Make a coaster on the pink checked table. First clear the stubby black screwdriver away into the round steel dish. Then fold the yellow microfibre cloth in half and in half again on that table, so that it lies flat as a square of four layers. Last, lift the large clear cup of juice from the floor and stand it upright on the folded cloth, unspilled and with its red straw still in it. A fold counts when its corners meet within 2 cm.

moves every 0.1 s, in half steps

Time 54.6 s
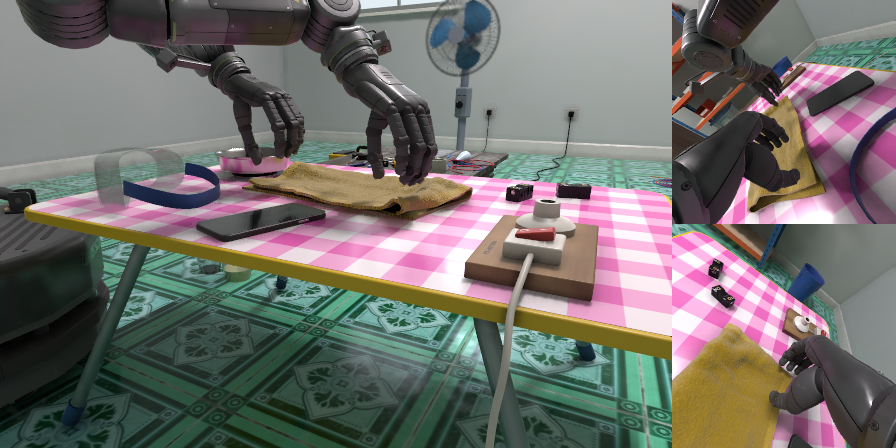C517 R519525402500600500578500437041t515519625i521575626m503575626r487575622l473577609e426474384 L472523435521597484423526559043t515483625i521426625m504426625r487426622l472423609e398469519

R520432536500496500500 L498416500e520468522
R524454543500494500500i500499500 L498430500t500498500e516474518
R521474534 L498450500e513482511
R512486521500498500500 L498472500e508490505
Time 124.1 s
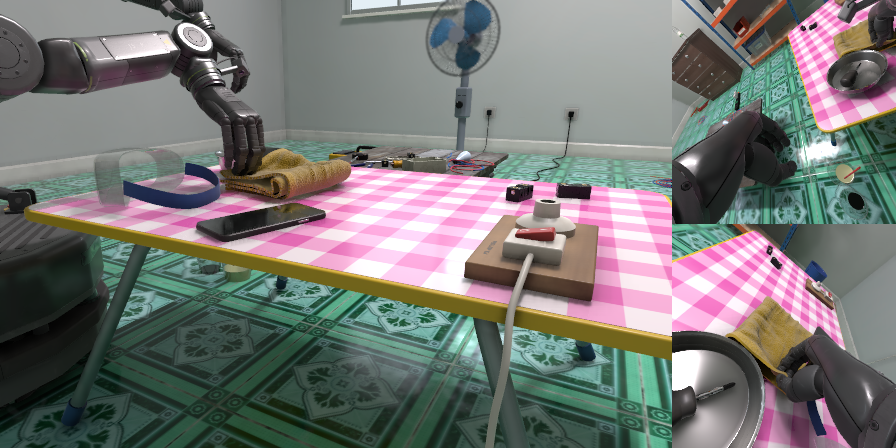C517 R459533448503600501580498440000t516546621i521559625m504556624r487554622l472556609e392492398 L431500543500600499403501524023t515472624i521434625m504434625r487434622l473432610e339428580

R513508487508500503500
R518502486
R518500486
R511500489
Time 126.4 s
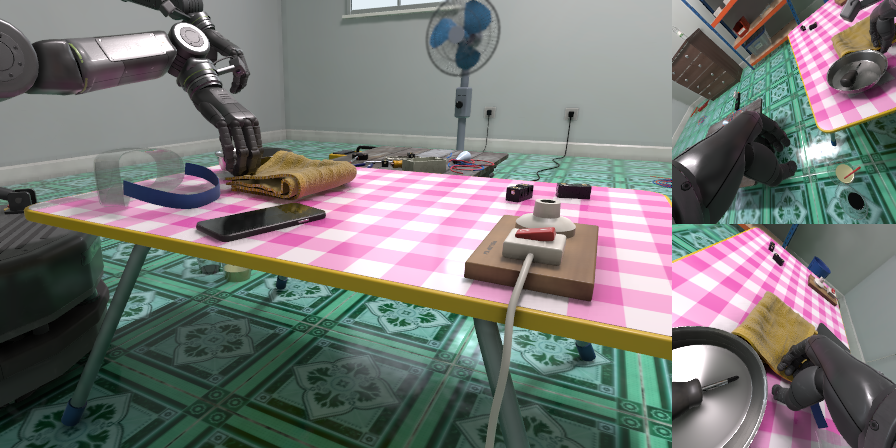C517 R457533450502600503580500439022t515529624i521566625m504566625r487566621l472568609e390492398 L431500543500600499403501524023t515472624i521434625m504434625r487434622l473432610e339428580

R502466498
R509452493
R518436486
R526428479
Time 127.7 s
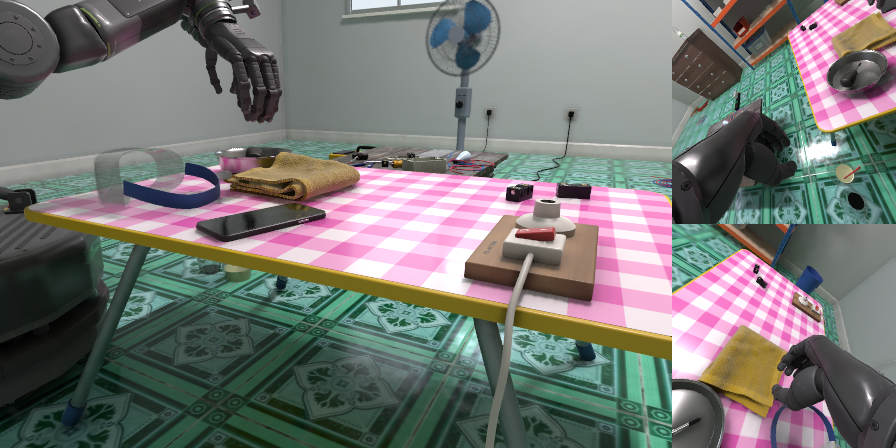C517 R467510440502600503580500439022t515529624i521566625m504566625r487566621l472568609e400489394 L431500543500600499403501524023t515472624i521434625m504434625r487434622l473432610e339428580

R498498480504498496500
R498498458509496495500
R496498423513494491500
R494498403519494488500e449502390
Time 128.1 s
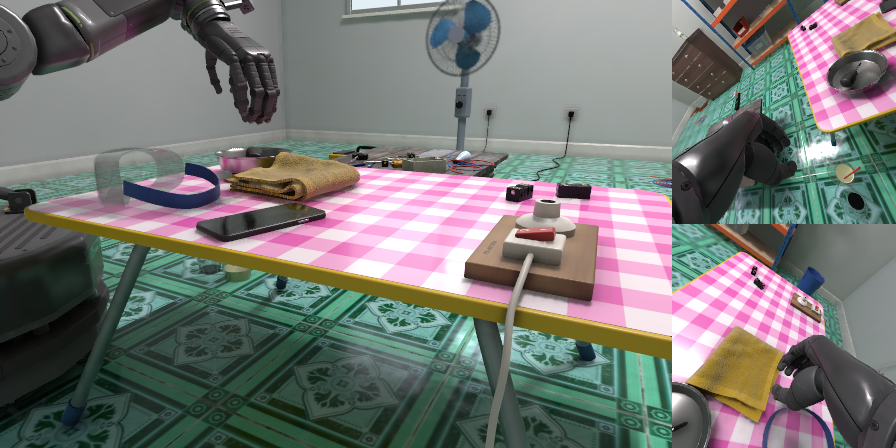C517 R466510432505600508581501441022t515529624i521566625m504566625r487566621l472568609e396490386 L431500543500600499403501524023t515472624i521434625m504434625r487434622l473432610e339428580

R485500386522492484500e431494368
R477500383524492484500e415480363
R467504386524492484500e399466363
R459504389524492484500
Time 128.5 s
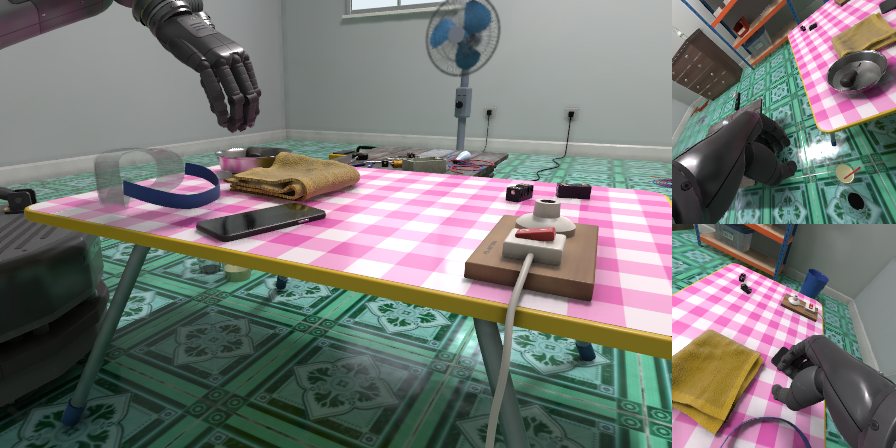C517 R463510410514596524584501446022t515529624i521566625m504566625r487566621l472568609e380487359 L431500543501600499403501524023t515472624i521434625m504434625r487434622l473432610e339428580

R450508393522492484500
R450508400520492484500
R458506421517494488500
R471504447513496491500
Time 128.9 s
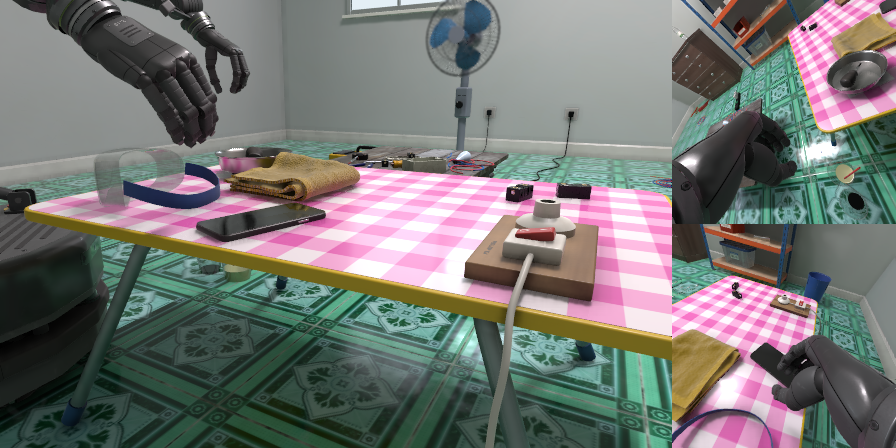C517 R454512391522590538587500451022t515529624i521566625m504566625r487566621l472568609e358472338 L431500543501600499403501524023t515472624i521434625m504434625r487434622l473432610e339428580

R485500472
hold
R498498498500500500500
hold
hold
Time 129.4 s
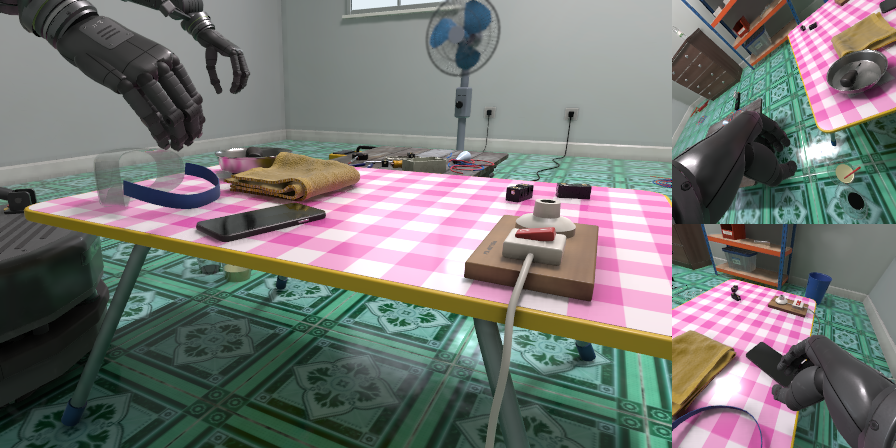C517 R452512388523588541587500452022t515529624i521566625m504566625r487566621l472568609e354468335 L431500543500600499403501524023t515472624i521434625m504434625r487434622l473432610e339428580

R502500516494502501500t500494500i500506500m500506500r500506500l500506500
R507500535488504501500t500488500i500511500m500511500r500511500l500512500
R514498558482506500500t500484500i500516500m500514500r500511500l501513500e542560559 L498498500
R517498572478508502500t500482500i500517500m500516500r500513501l500516499e554570580
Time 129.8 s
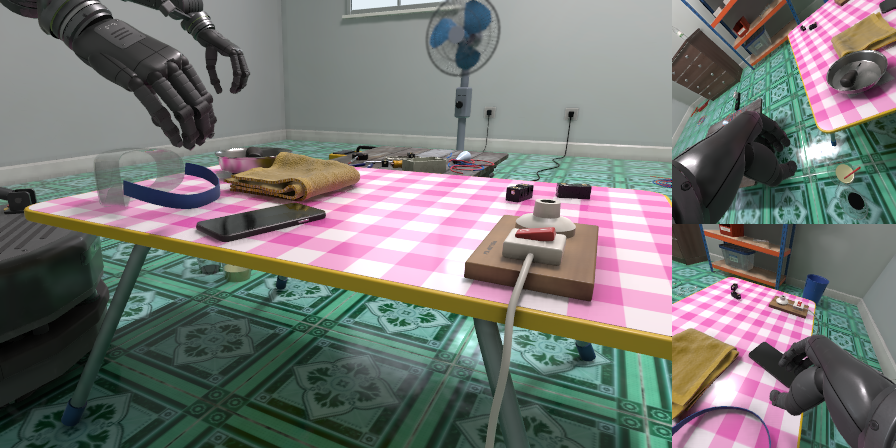C517 R453512394524591534586496450044t515518624i521577625m504576625r487576622l472579610e358475341 L431500543500600500403501524023t515472624i521434625m504434625r487434622l473432610e339428580

R518496580476510502500t500482500i500517500m500517500r500516501l500516497e561572595
R518498582476510502500t500483500i500516500m500518500r500519500l500515495
R518498580474510501500t501486500i500516499m500518500r500520499l500513494
R518498580474510501500t500488499i500511499m500513500r500512499l500510496
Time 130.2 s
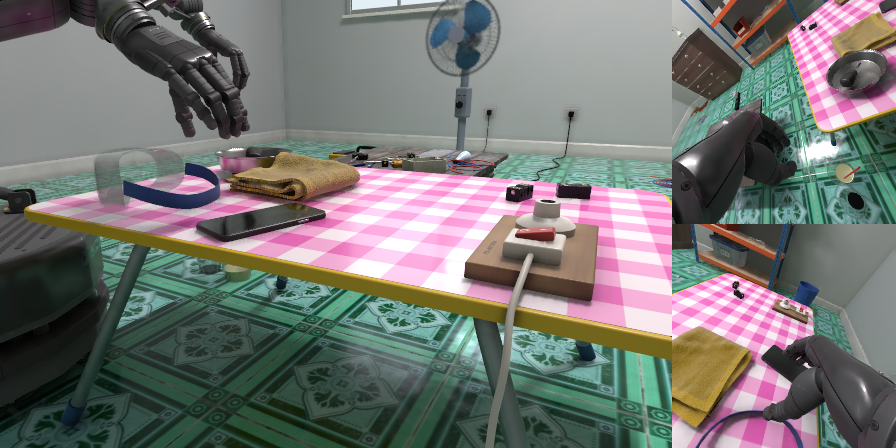C517 R457512407524595519583489445084t515497625i521597626m504597626r487596623l472597606e369488361 L431500543500600499403500524023t515472624i521434625m504434625r487434622l473432610e339428580

R516502582474510503500i500506499r500508499
R516508582476508504500e556522602
R514516580476508502500e551514594
R511526573476508502500t500499500e542506587
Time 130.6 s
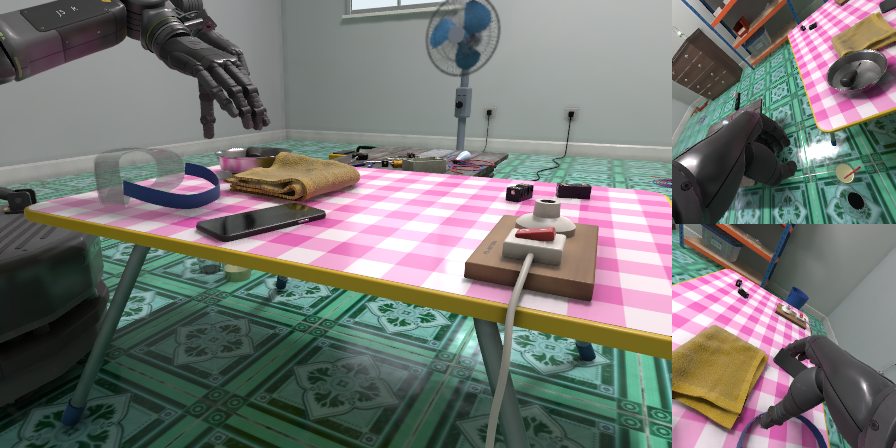C517 R461514425523597497579479443096t515489623i521606624m504606626r487607621l473603603e380493382 L431500543500600499403501524023t515472624i521434625m504434625r487434622l473432610e339428580

R506534561478508502500
R502540544482506500500
R500540524490504501500
R499534512
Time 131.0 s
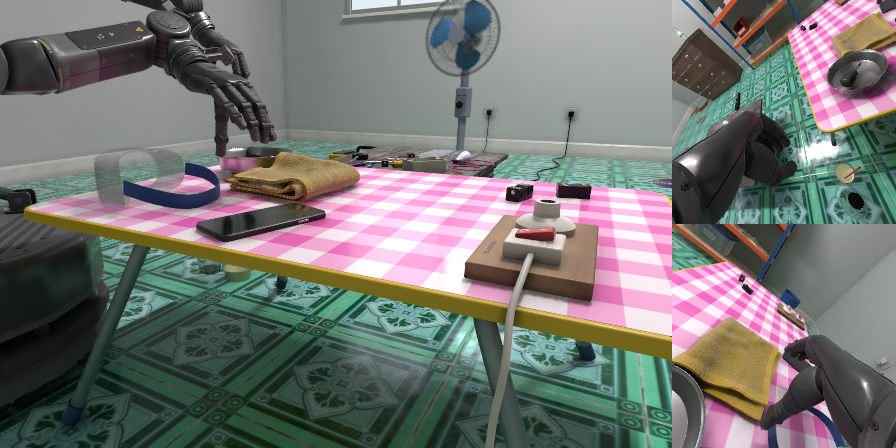C517 R461522434522596483577472442096t515488623i521606624m504606626r487607621l473603603e384494394 L431500543500600499403501524023t515472624i521434625m504434625r487434622l473432610e339428580

R500528504
R498526502
R500516500
hold
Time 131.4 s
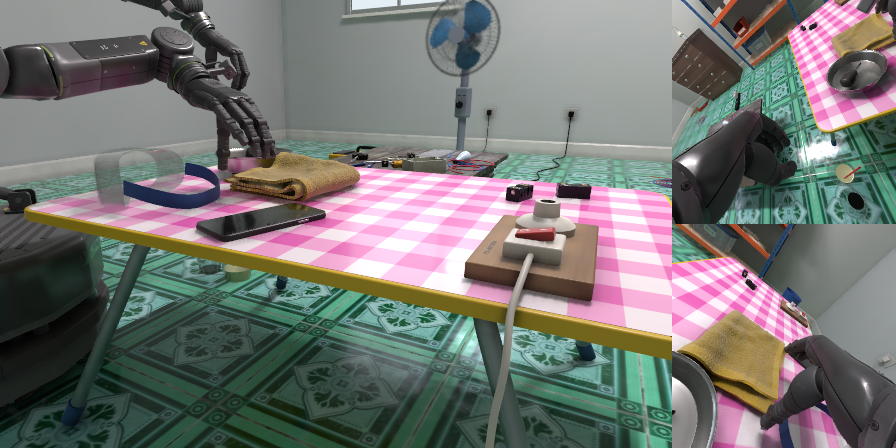C517 R461527435522596483577473442096t515488623i521606624m504606626r487607621l473603603e383494395 L431500543500600499403501524023t515472624i521434625m504434625r487434622l473432610e339428580

R500498498
hold
hold
R500504496
R502512496500500498500
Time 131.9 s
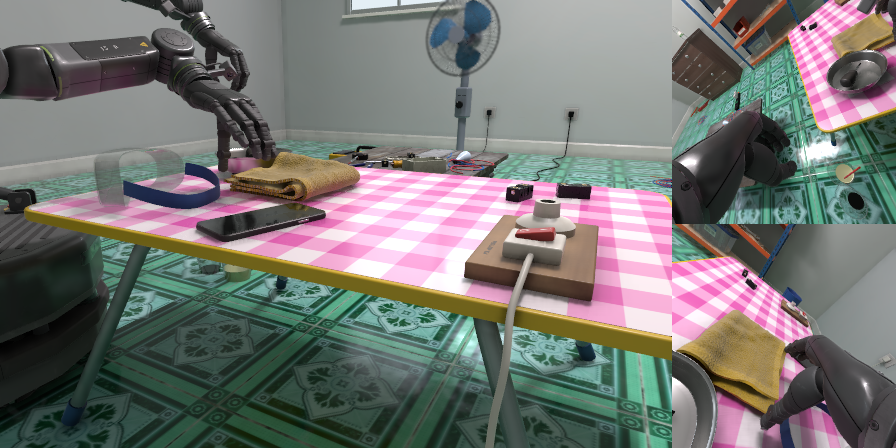C517 R462528435522596483577473442096t515488623i521606624m504606626r487607621l473603603e383494395 L431500543500600499403501524023t515472624i521434625m504434625r487434622l473432610e339428580

R505520494
R505520494
R507516493
R507510493
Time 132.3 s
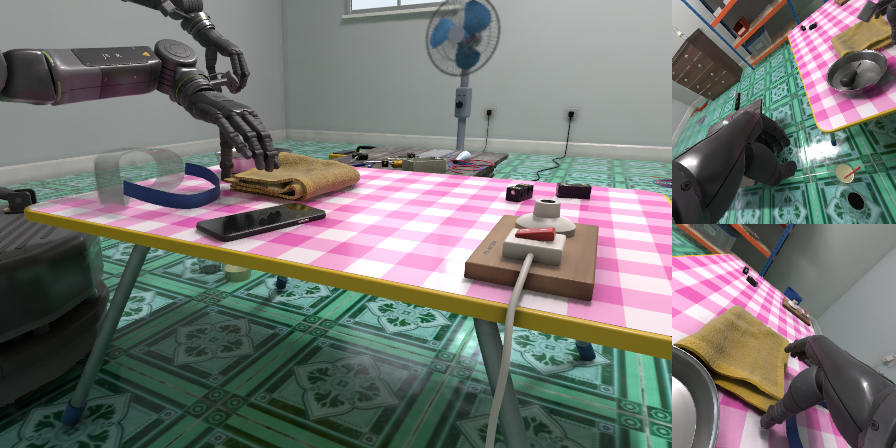C517 R463532434522596483577472442096t515488623i521606624m504606626r487607621l473603603e383494394 L431500543500600499403501524023t515472624i521434625m504434625r487434622l473432610e339428580

R507502493
R507496493
R507490493
R505486492
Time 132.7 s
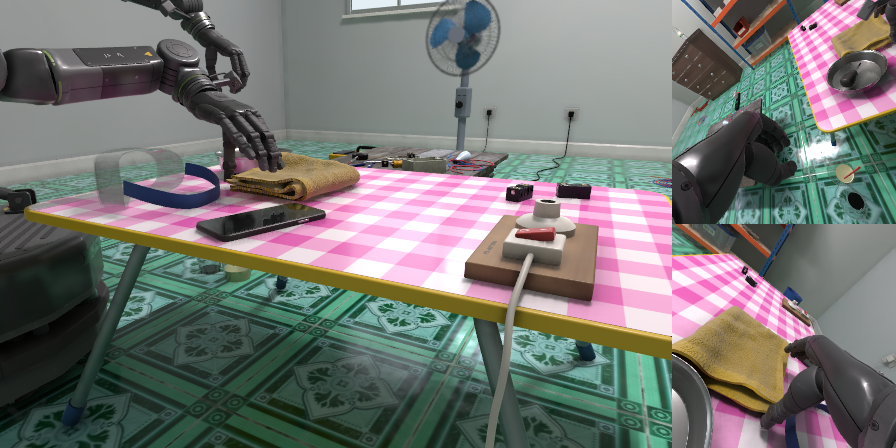C517 R464531433522596483577472442096t515488623i521606624m504606626r487607621l473603603e384494393 L431500543500600499403501524023t515472624i521434625m504434625r487434622l473432610e339428580

R505484492e509498493
R505484490e511498491
R505486490
R503490490
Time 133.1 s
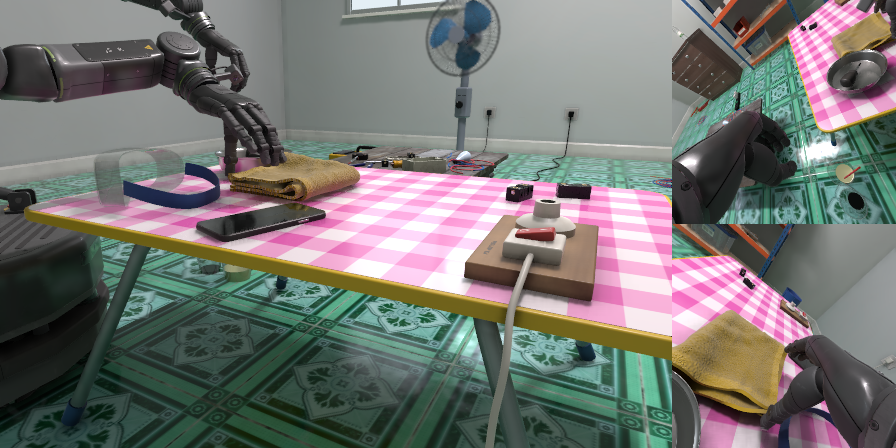C517 R465529431522596483577472442096t515488623i521606624m504606626r487607621l473603603e385493392 L431500543500600499403501524023t515472624i521434625m504434625r487434622l473432610e339428580

R503492492
hold
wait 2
R498500504
R495504508
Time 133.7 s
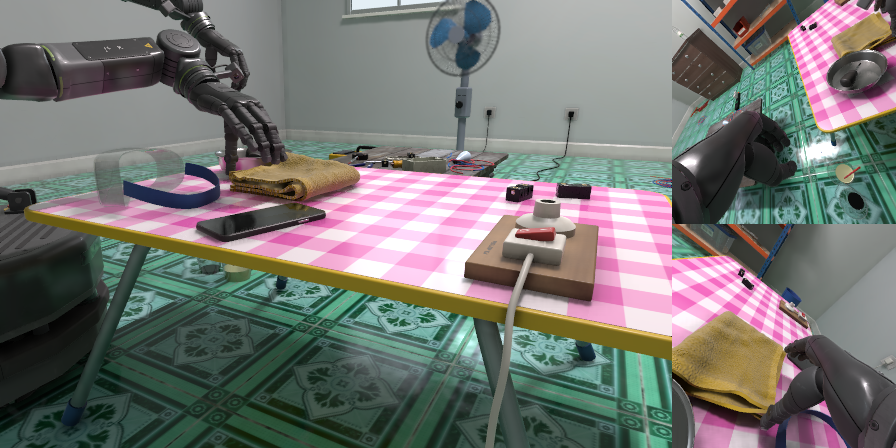C517 R466528430522596483577472442096t515488623i521606624m504606626r487607621l473603603e385493391 L431500543500600499403501524023t515472624i521434625m504434625r487434622l473432610e339428580

R491504513
R488500519
R485494525
R487490527
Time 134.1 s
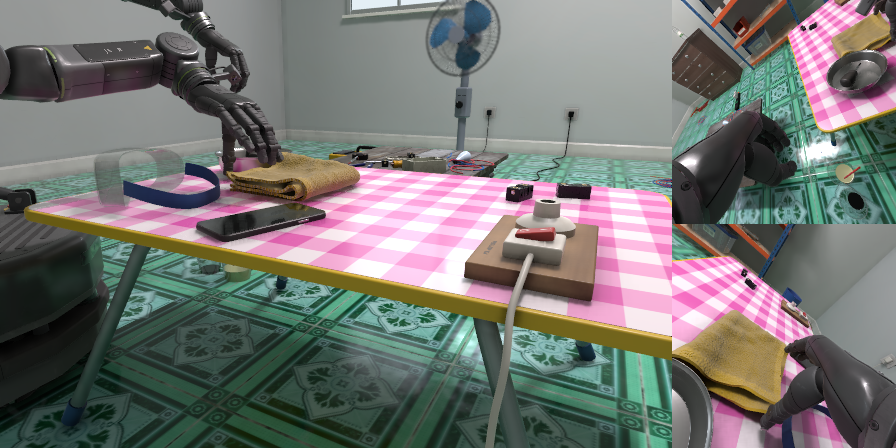C517 R464529434522596483577472442096t515488623i521606624m504606626r487607621l473603603e384493394 L431500543500600499403501524023t515472624i521434625m504434625r487434622l473432610e339428580

R489486525
R492484521
hold
R500494504
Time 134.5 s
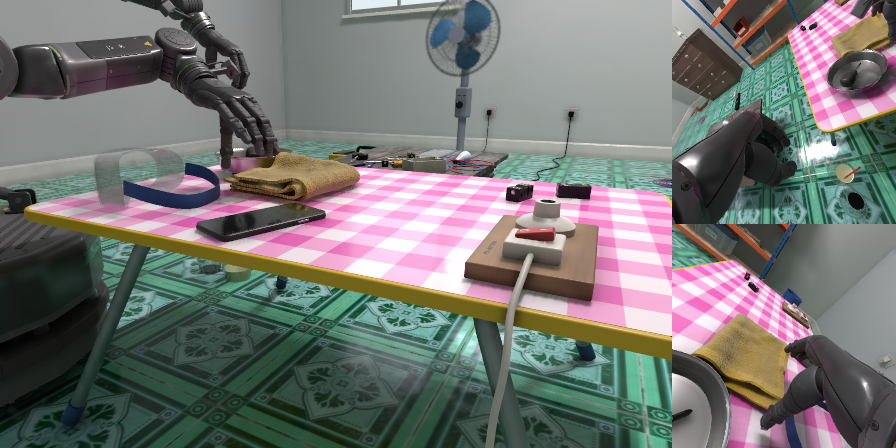C517 R462526439522596483577472442096t515488623i521606624m504606626r487607621l473603603e384493398 L431500543500600499403501524023t515472624i521434625m504434625r487434622l473432610e339428580

hold
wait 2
R507488491
R516478480502500502500
R530472463
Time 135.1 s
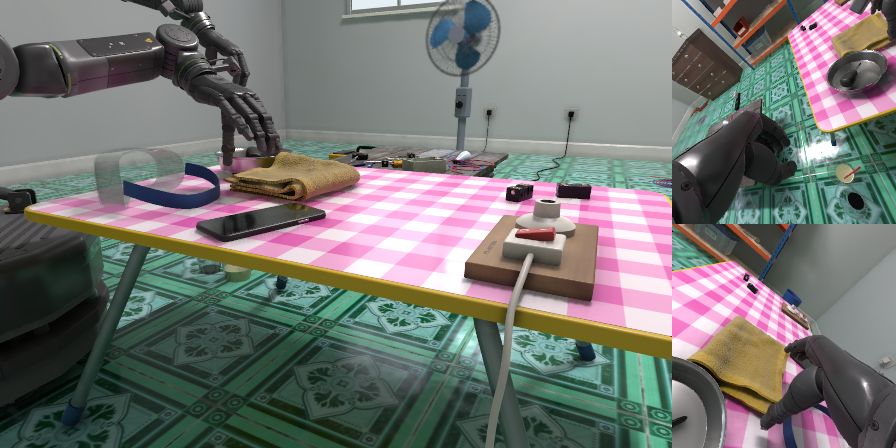C517 R464525437522596484577473442096t515488623i521606624m504606626r487607621l473603603e385493397 L431500543500600499403501524023t515472624i521434625m504434625r487434622l473432610e339428580

R539472452
R546480446e529496467
R550490443e532494465
R552496441e530492465
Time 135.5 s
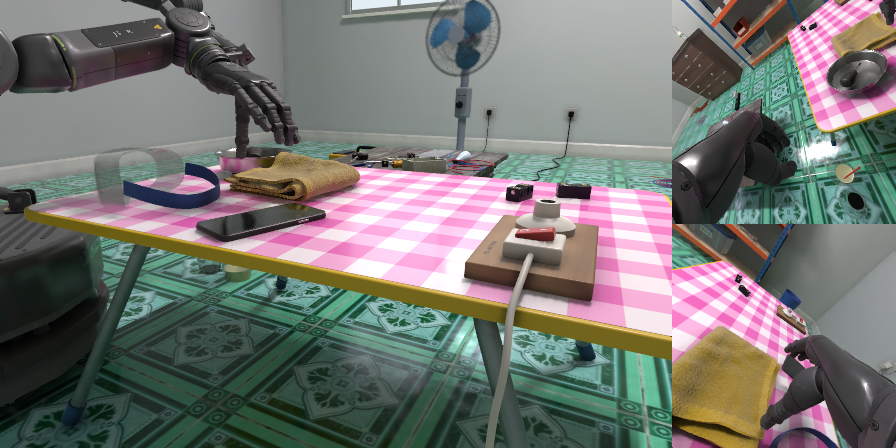C517 R472521427521596484577473442096t515488623i521606624m504606626r487607621l473603603e390492390 L431500543500600499403501524023t515472624i521434625m504434625r487434622l473432610e339428580

R550498441e534490461
R550498443e534488459
R550500443e532488465
R550504445
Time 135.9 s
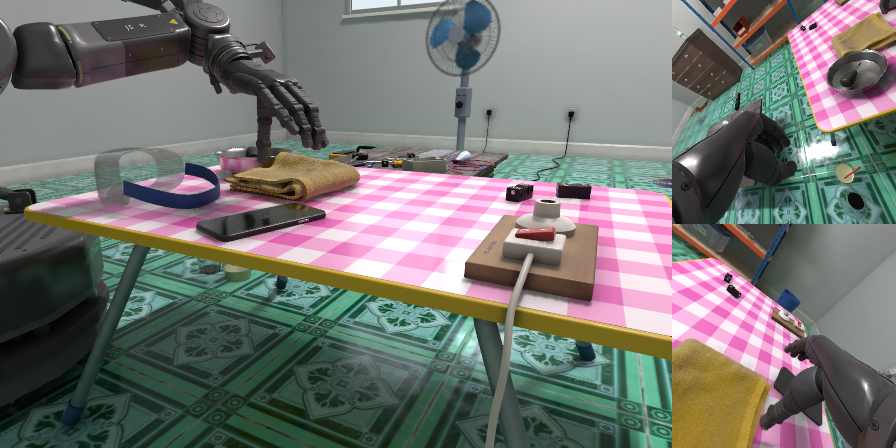C517 R483521416521596484577473442096t515488623i521606624m504606626r487607621l473603603e396490383 L431500543500600499403501524023t515472624i521434625m504434625r487434622l473432610e339428580

R543510448
R534516459
R525518472
R514520483
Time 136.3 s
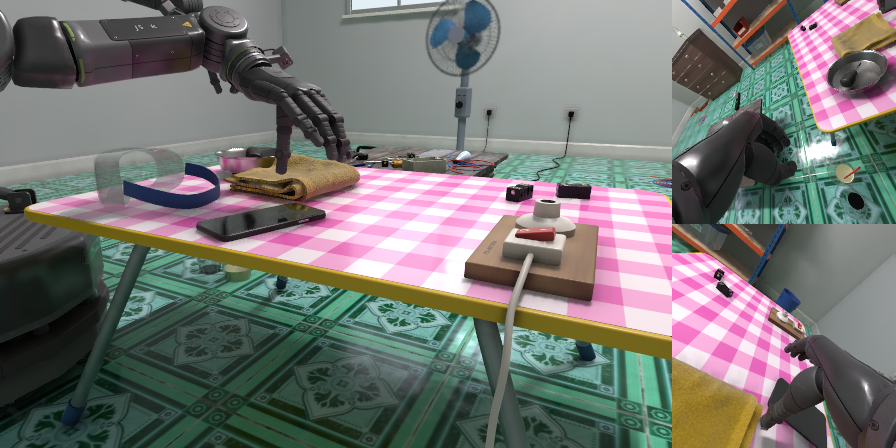C517 R490524407521596484577474442096t515488623i521606624m504606626r487607621l473603603e399489379 L431500543501600499403501524023t515472624i521434625m504434625r487434622l473432610e339428580

R509516489
R503510494
hold
hold
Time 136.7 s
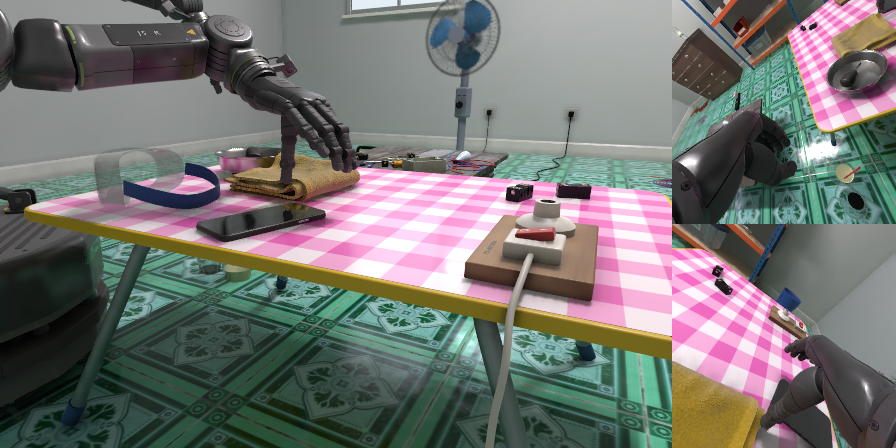C517 R491527406521596484577473442096t515488623i521606624m504606626r487607621l473603603e399489379 L431500543500600499403501524023t515472624i521434625m504434625r487434622l473432610e339428580

R500504498498500500500
R502510496498500498500
R502512496
R502510496
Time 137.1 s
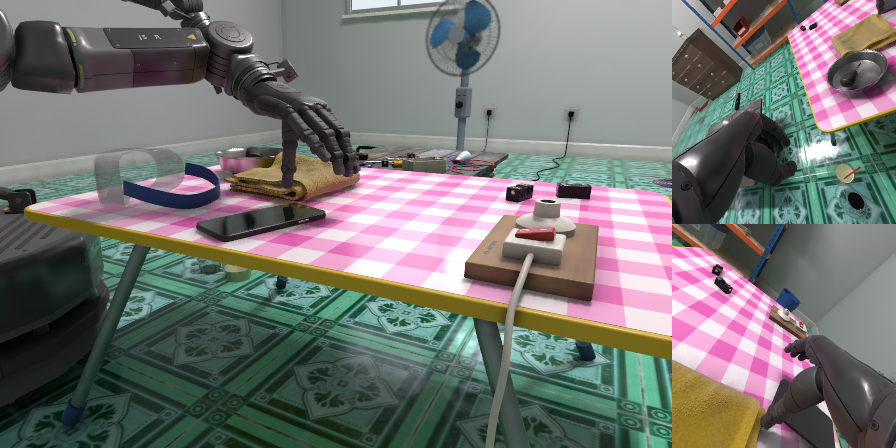C517 R492529406522596483577472442096t515488623i521606624m504606626r487607621l473603603e399489379 L431500543500600499403501524023t515472624i521434625m504434625r487434622l473432610e339428580

R504508496
R505506494
R505504492
R507500491
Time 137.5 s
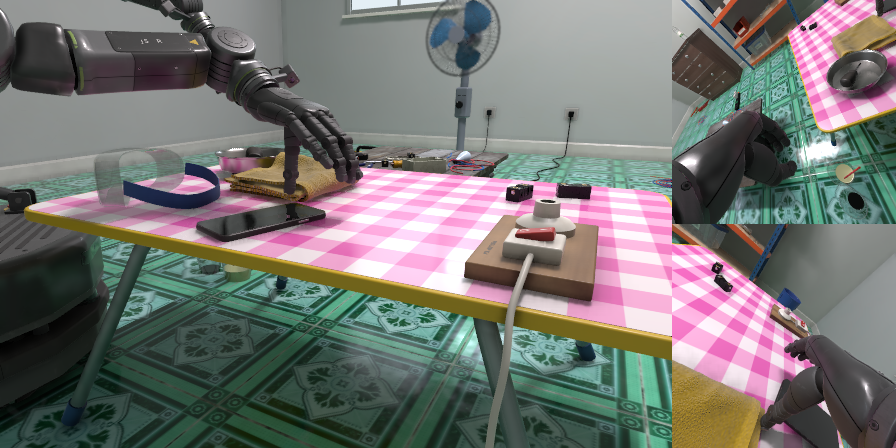C517 R493530405522596483577472442096t515488623i521606624m504606626r487607621l473603603e399489379 L431500543500600499403501524023t515472624i521434625m504434625r487434622l473432610e339428580

R507498493
R507498493
hold
hold
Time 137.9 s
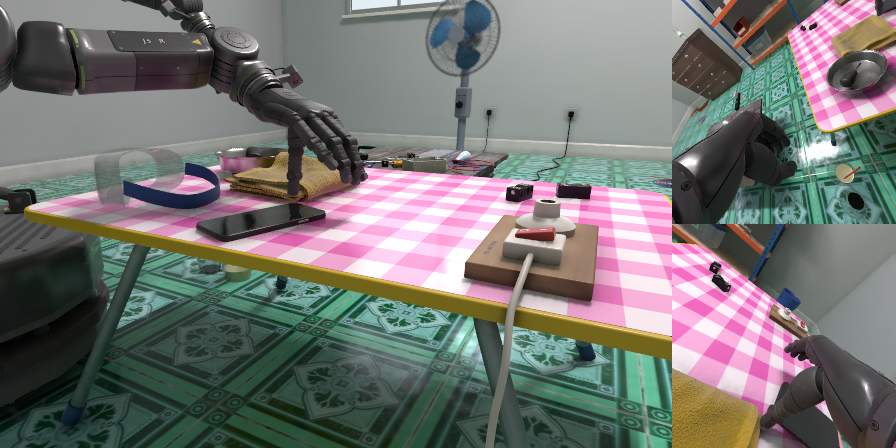C517 R494530403522596483577472442096t515488623i521606624m504606626r487607621l473603603e400488379 L431500543500600499403501524023t515472624i521434625m504434625r487434622l473432610e339428580

hold
R500482500
R498466502
R487452511e504498496
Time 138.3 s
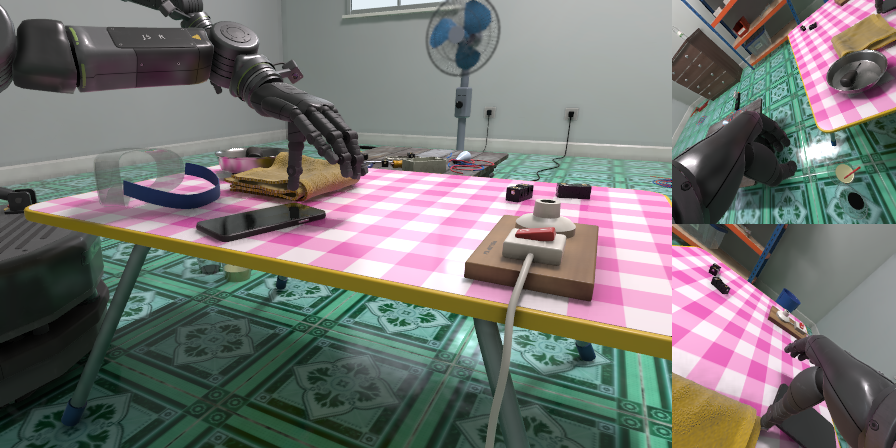C517 R494529404522596483577472442096t515488623i521606624m504606626r487607621l473603603e400488378 L431500543500600499403501524023t515472624i521434625m504434625r487434622l473432610e339428580

R472454523
R456468538
R445484547
R440496552
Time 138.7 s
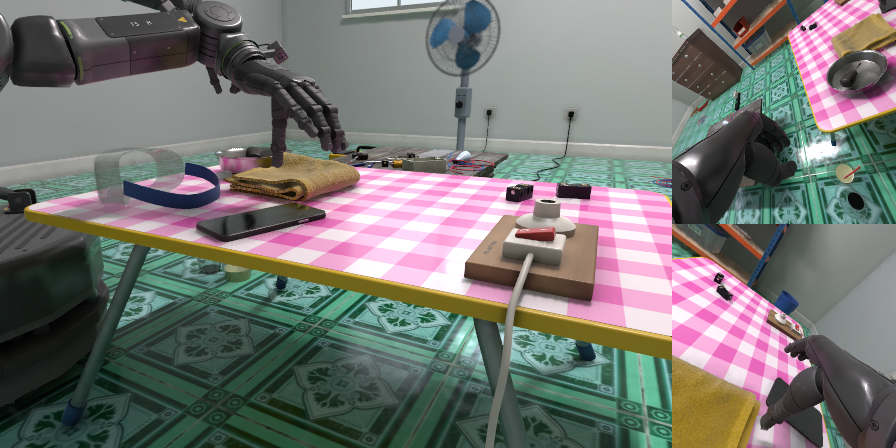C517 R486521411522596483577472442096t515488623i521606624m504606626r487607621l473603603e397490380 L431500543500600499403501524023t515472624i521434625m504434625r487434622l473432610e339428580

R441498550
R441498550e476510524
R441498550e478508524
R440498552
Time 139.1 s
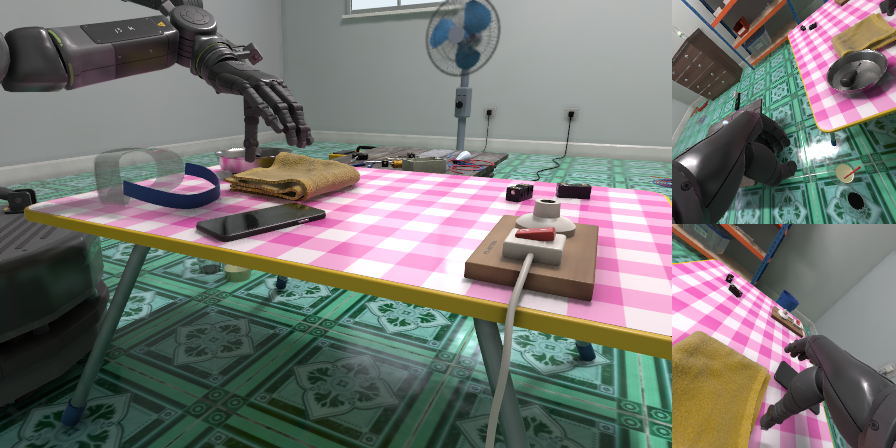C517 R475521421523596483576472442096t515488623i521606624m504606626r487607621l473603603e392492385 L431500543500600499403501524023t515472624i521434625m504434625r487434622l473432610e339428580

R443502551
R452514541
R463528530
R478532518
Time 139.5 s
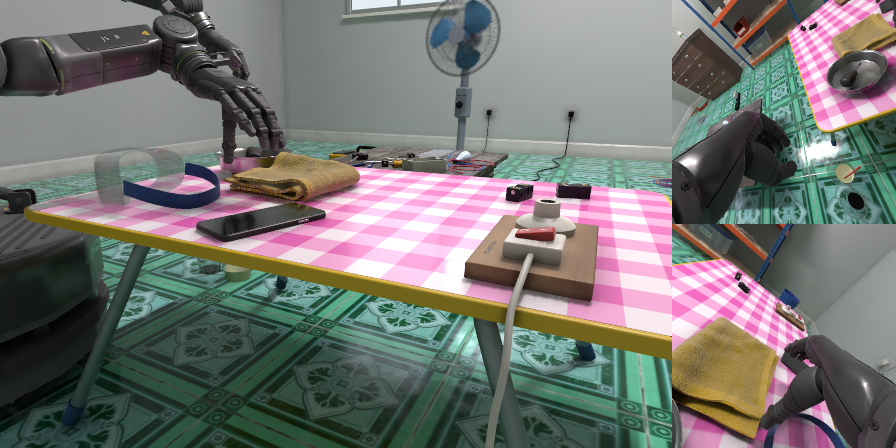C517 R465524430522596483576472442096t515488623i521606624m504606626r487607621l473603603e386493390 L431500543500600499403501524023t515472624i521434625m504434625r487434622l473432610e339428580

R491530507
R498524500
R498520498
R498516498
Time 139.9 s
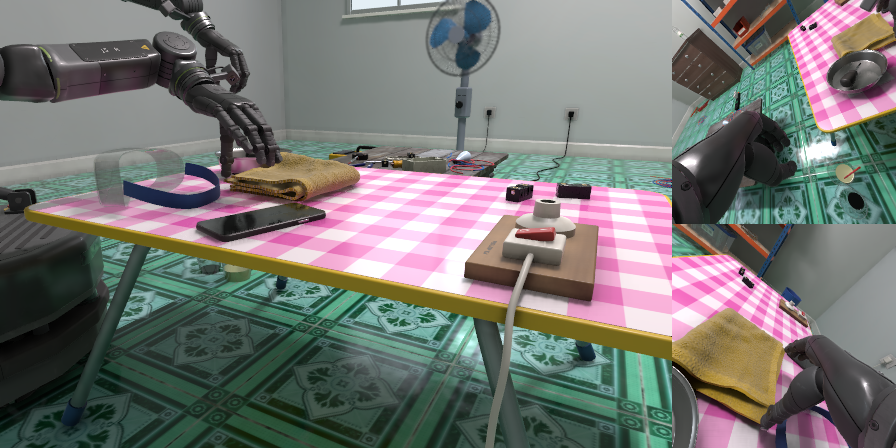C517 R464529431522596483577472442096t515488623i521606624m504606626r487607621l473603603e384493391 L431500543500600499403501524023t515472624i521434625m504434625r487434622l473432610e339428580

R500516500
R502510500
R502506498
R502502496
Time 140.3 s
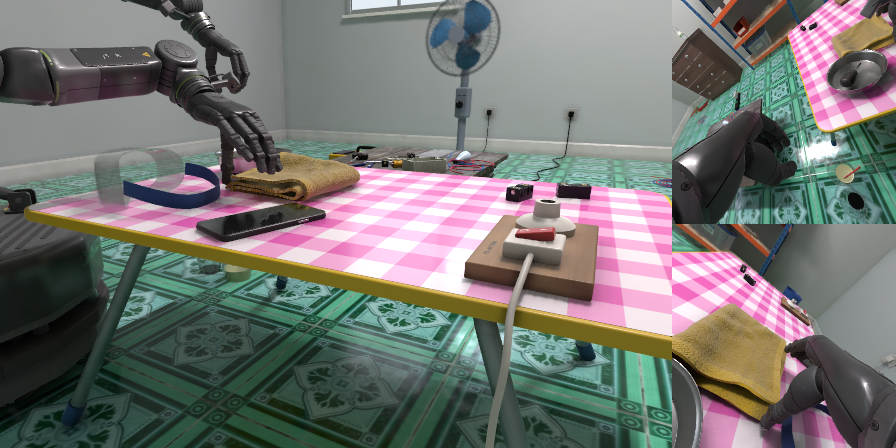C517 R464532431522596483577472442096t515488623i521606624m504606626r487607621l473603603e384494391 L431500543500600499403501524023t515472624i521434625m504434625r487434622l473432610e339428580

R505502494
R505502494
R505500494
hold
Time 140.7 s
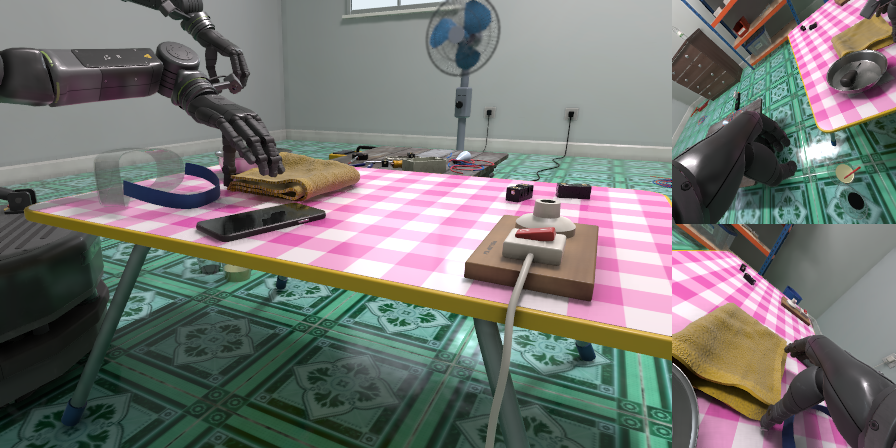C517 R465533430522596483577472442096t515488623i521606624m504606626r487607621l473603603e385493390 L431500543500600499403501524023t515472624i521434625m504434625r487434622l473432610e339428580

R504498496
hold
hold
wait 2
R498498498
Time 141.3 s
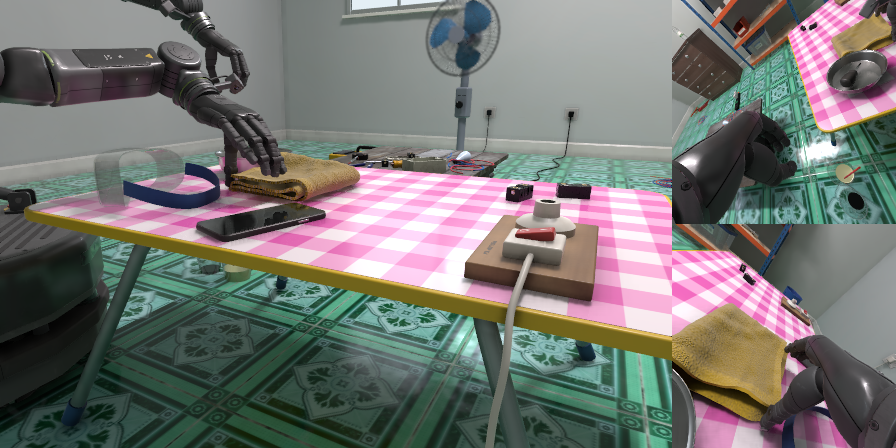C517 R465533430522596483577472442096t515488623i521606624m504606626r487607621l473603603e385493390 L431500543500600499403501524023t515472624i521434625m504434625r487434622l473432610e339428580

R500496496502500500500
hold
hold
R496496502
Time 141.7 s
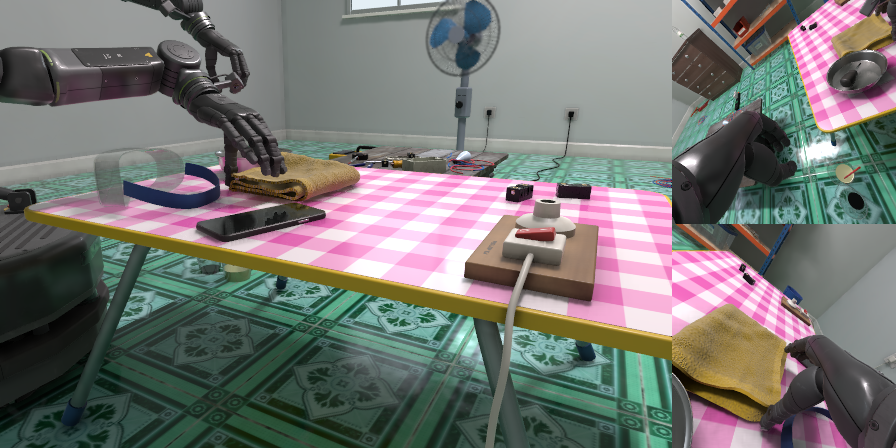C517 R465533429522596484577473442096t515488623i521606624m504606626r487607621l473603603e385493390 L431500543500600499403501524023t515472624i521434625m504434625r487434622l473432610e339428580

R491492507e506498503
R488486519
R489478527
R492472537
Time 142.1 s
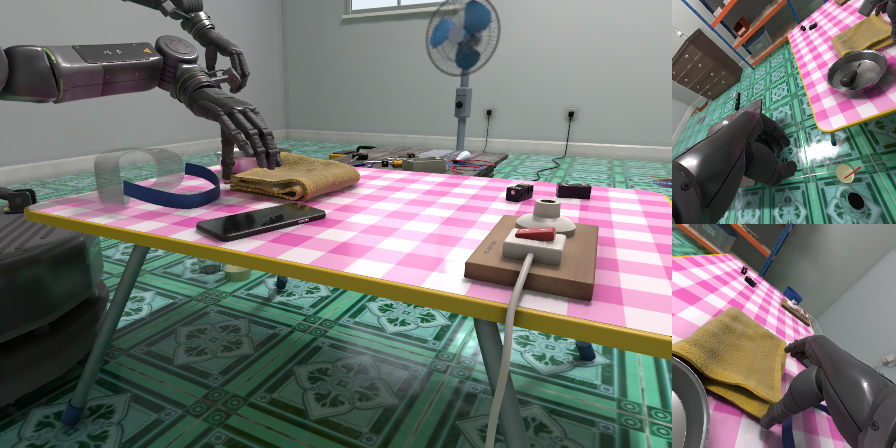C517 R463530433522596484577473442096t515488623i521606624m504606626r487607621l473603603e385493391 L431500543500600499403501524023t515472624i521434625m504434625r487434622l473432610e339428580

R498466544
R504466545
R508468541
R506478525
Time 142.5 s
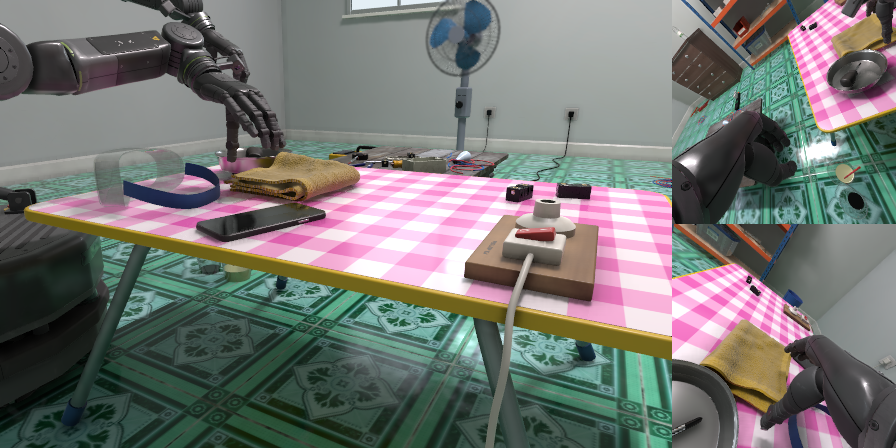C517 R464524442522596484577473442096t515488623i521606624m504606626r487607621l473603603e388492399 L431500543500600499403501524023t515472624i521434625m504434625r487434622l473432610e339428580

R503490508
hold
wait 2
R497500490
R494502479
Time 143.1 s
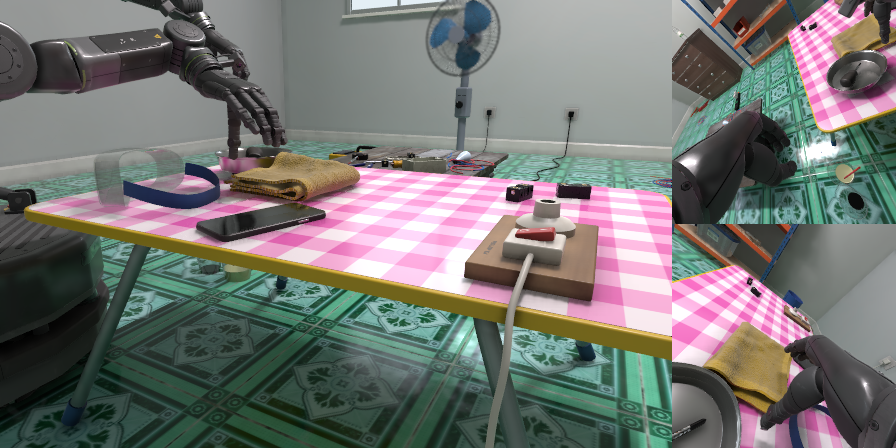C517 R464523442522596484577473442096t515488623i521606624m504606626r487607621l473603603e388492400 L431500543500600499403501524023t515472624i521434625m504434625r487434622l473432610e339428580

R493506467
R492508459
R494514455
R496516459e494502463
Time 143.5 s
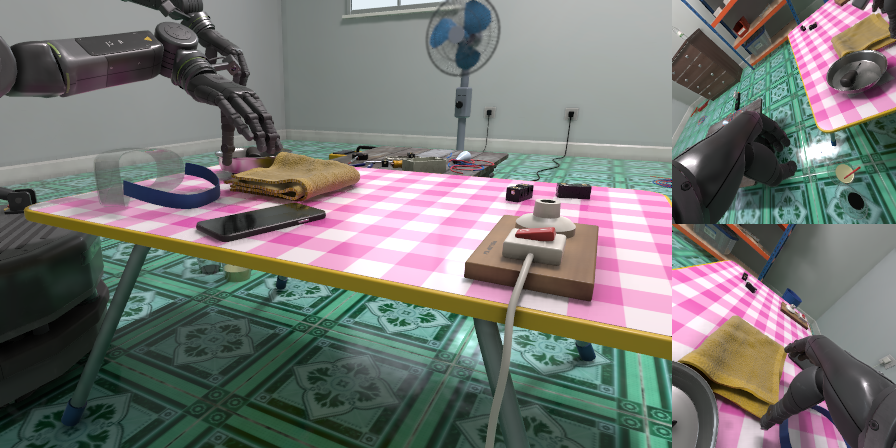C517 R463525435522596484577473442096t515488623i521606624m504606626r487607621l473603603e385493394 L431500543501600499403501524023t515472624i521434625m504434625r487434622l473432610e339428580

R499520468
R500520480
R499522490
R501518494
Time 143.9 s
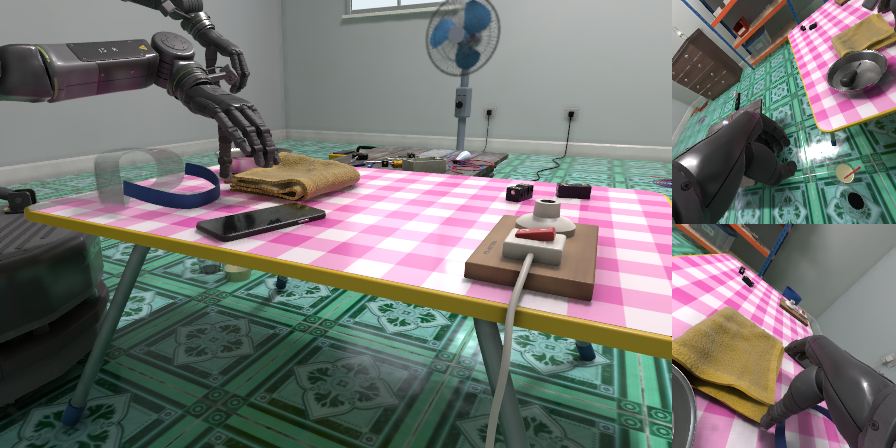C517 R463529430522596484577473442096t515488623i521606624m504606626r487607621l473603603e384493390 L431500543500600499403501524023t515472624i521434625m504434625r487434622l473432610e339428580

R502514496
R502510496500500500500
R504506496
R505502494
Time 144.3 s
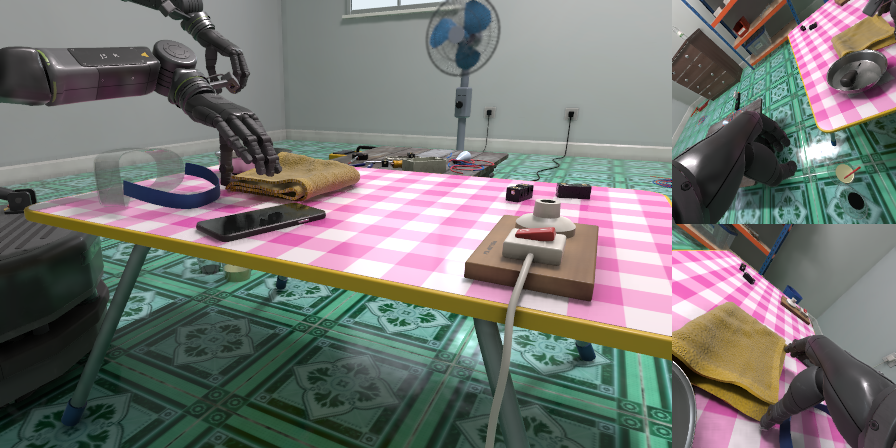C517 R464533430522596484577473442096t515488623i521606624m504606626r487607621l473603603e384493389 L431500543500600499403501524023t515472624i521434625m504434625r487434622l473432610e339428580

R507498495
R507498495
R505498494
R502498496
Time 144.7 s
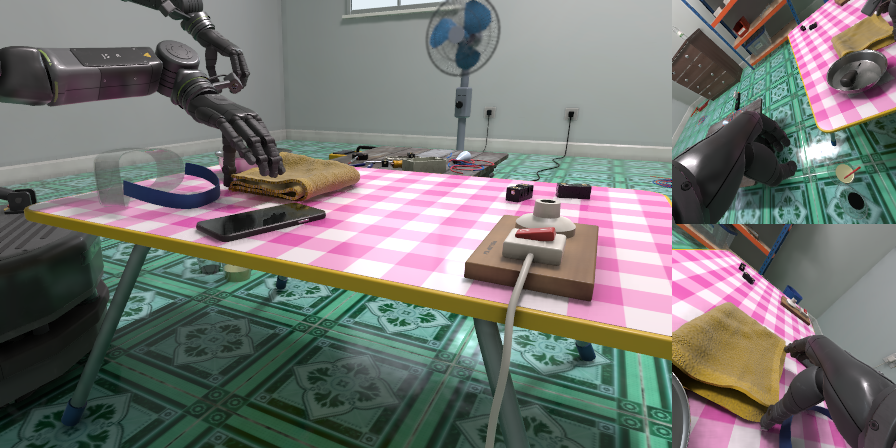C517 R465533429522596484577473442096t515488623i521606624m504606626r487607621l473603603e385493389 L431500543500600499403501524023t515472624i521434625m504434625r487434622l473432610e339428580

hold
hold
R500498498 Lt500502500i500497501m500499500
Lt499517502i501480500m500488501r500495501l500499500
Lt499539498i501458494m500468499r499480501l498489500
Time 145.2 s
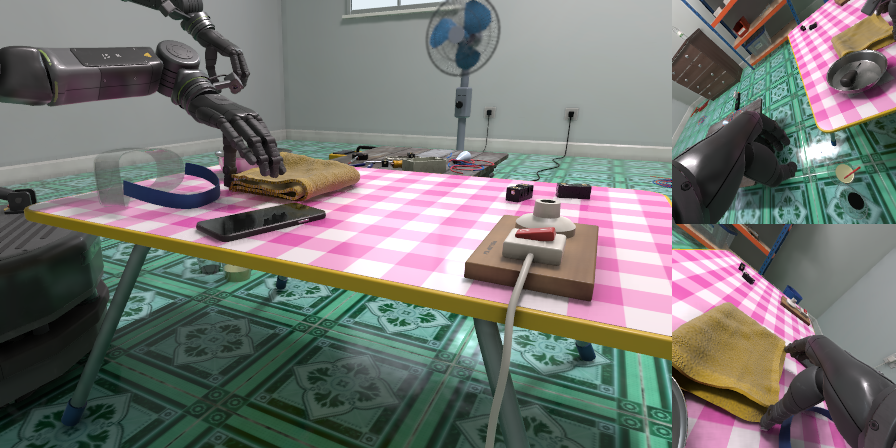C517 R465533428522596484577473442096t515488623i521606624m504606626r487607621l473603603e385493389 L431500543500600499403501524033t515477625i521427626m504431626r487433622l473432610e339428580

Lt500553487i500452488m500453492r500459496l497474496
Lt498543483i499462485m500453484r500447484l494455483
Lt500526483r501461484l498458477
Li500489492l499474480
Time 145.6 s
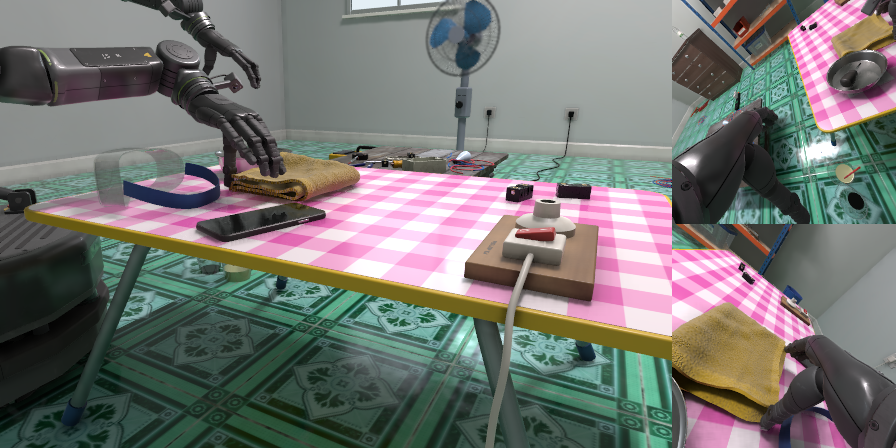C517 R465533428522596484577473442096t515488623i521606624m504606626r487607621l473603603e385493389 L431500543500600499403501524096t514532610i521376611m504376613r487378610l467386595e339428580

Lm500494496r500491494l502490489
Lm500496497l501496495
L498506498t500495505i500508506m500506505r500506505l503505506
L498520498500498500500t500489509i500513510m500512509r500512510l502505505
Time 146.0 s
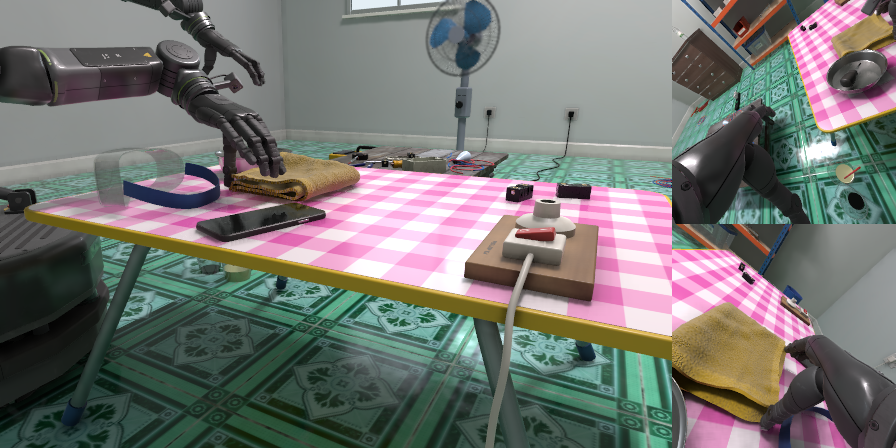C517 R465533428522596484577473442096t515488623i521606624m504606626r487607621l473603603e385493389 L431500543501600500403501524096t515535607i521372609m504372610r487371606l470378587e339428580

L496542498500494500500t500489509m500511509r500511509
L494562497502490500500t500492506i500504504m500505504r500505504l501503503
L492576495502488500500t501499502i500501500m500500499r500502501l501503503
L494584495500488500500t500496502i500506502m500503500e517540490
